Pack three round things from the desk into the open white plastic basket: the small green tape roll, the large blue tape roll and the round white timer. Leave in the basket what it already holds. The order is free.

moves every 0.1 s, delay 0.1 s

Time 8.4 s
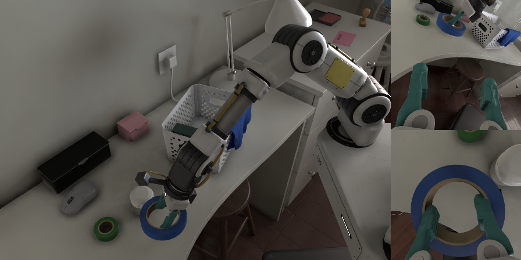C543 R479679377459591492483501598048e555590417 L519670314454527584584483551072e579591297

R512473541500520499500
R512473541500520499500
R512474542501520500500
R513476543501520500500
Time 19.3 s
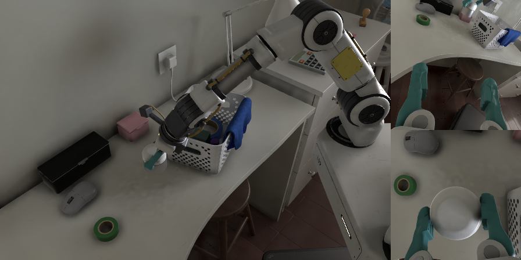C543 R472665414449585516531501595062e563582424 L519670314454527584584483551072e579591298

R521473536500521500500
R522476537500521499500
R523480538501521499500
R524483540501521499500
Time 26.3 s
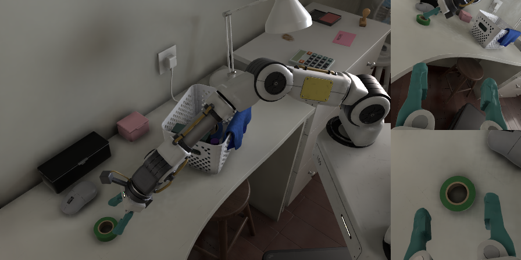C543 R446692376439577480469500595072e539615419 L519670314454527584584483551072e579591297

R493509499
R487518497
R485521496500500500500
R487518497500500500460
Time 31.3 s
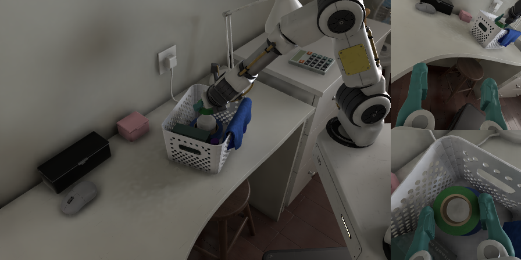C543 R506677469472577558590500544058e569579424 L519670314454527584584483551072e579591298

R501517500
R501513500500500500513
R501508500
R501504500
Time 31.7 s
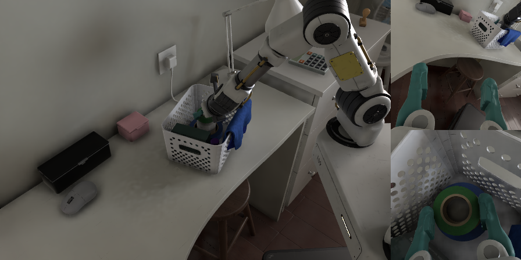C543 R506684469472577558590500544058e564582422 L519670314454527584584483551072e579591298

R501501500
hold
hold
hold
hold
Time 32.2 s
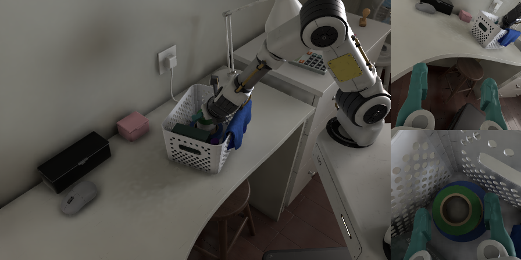C543 R506685469472577558590500544072e564582422 L519670314454527584584483551072e579591298

hold
R501486500500499500500
R503472500500497500500
R507461498500495500500
R511456497500494500500
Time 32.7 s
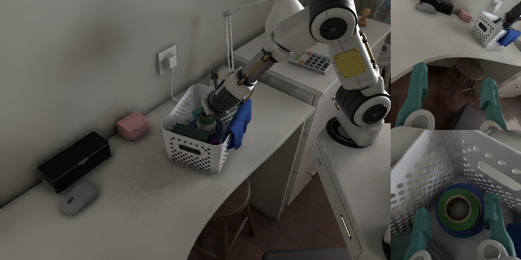C543 R507676469470577557588500547072e572577424 L519670314454527584584483551072e579591298

R515454494500493500500
R518453493500493500500
R520455492500492500500
R520458492500492500500
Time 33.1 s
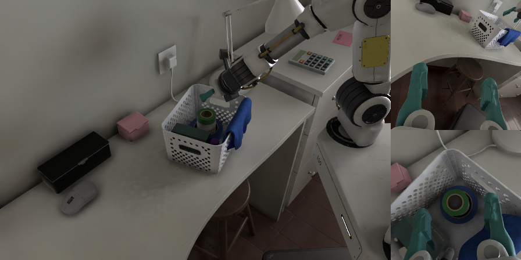C543 R513657466464576553583500556072e594570428 L519670314454527584584483551072e579591297

R518464493500493499500
R514471495500495499500
R508483497
R504494499500499500500
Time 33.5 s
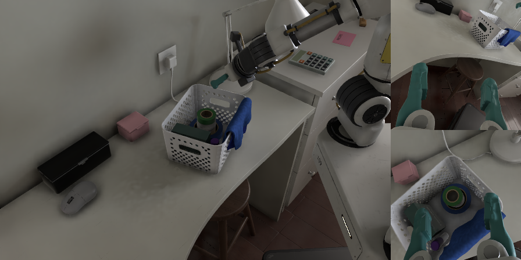C543 R519645463460576550578500562072e609569431 L519670314454527584584483551072e579591297

hold
hold
hold
hold
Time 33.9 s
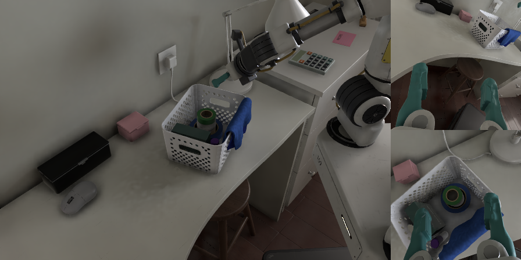C543 R519645463460576550578500562072e610569431 L519670314454527584584483551072e579591298

hold
hold
hold
hold
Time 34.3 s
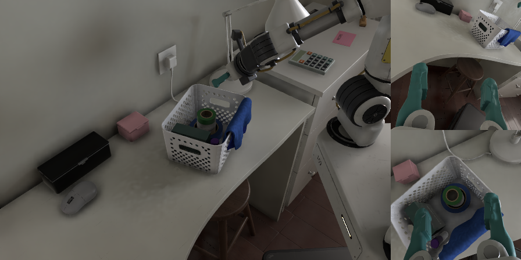C543 R519645463460576550578500562072e609569431 L519670314454527584584483551072e579591298

hold
hold
hold
hold
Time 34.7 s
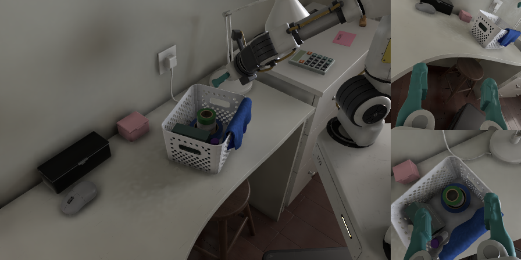C543 R519645463460576550578500562072e609569431 L519670314454527584584483551072e579591298

done
